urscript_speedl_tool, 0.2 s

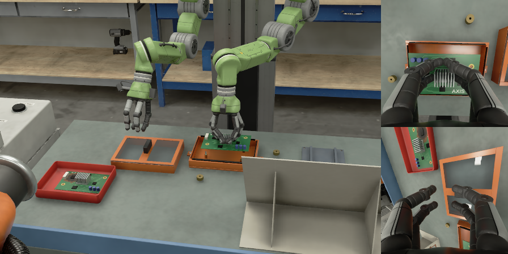R -222 781 1361, -19 88 -43, 28 46 84, 29, tips 19 -23 147, 18 22 146, -18 22 146, -18 -22 146. L 75 831 1344, -4 97 -24, -98 1 21, 0, tips 19 4 146, 18 -9 146, -18 -26 147, -18 26 147. Base. Camera 917, -3 50 86, 100 5 0

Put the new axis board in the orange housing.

speedl(in_tool([0.000, 0.000, 0.000, 0.00, 0.00, 0.00]), a=5) # right
rq_move(197) # right
set_thumb([0.000, 0.000, 0.000]) # right
set_index([0.000, 0.000, 0.000]) # right
set_middle([0.000, 0.000, 0.000]) # right
set_ring([0.000, 0.000, 0.000]) # right
speedl(in_tool([-0.004, 0.021, 0.017, 0.00, 0.00, 0.00]), a=5) # left
rq_move(255) # left
set_thumb([0.000, 0.000, 0.000]) # left
set_index([0.000, 0.000, 0.000]) # left
set_middle([0.000, 0.000, 0.000]) # left
set_ring([0.000, 0.000, 0.000]) # left
set_base([0.000, 0.000, 0.00])
